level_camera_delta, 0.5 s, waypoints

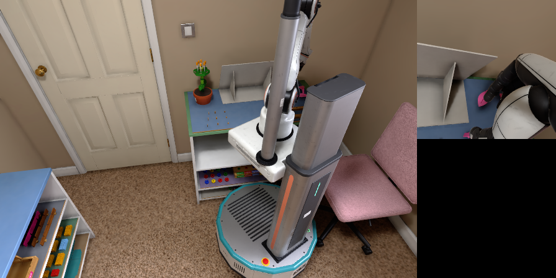R 451 795 1459, -17 97 19, 38 -11 92, 34, tips 21 28 177, 21 105 178, 9 62 105, -14 57 94, -31 55 85. Base. Camera 1766, -2 67 74, 100 4 0

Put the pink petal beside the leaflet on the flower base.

R572617495495502518499t500500500i500500500m500500500r500501499l500500500 B500500500
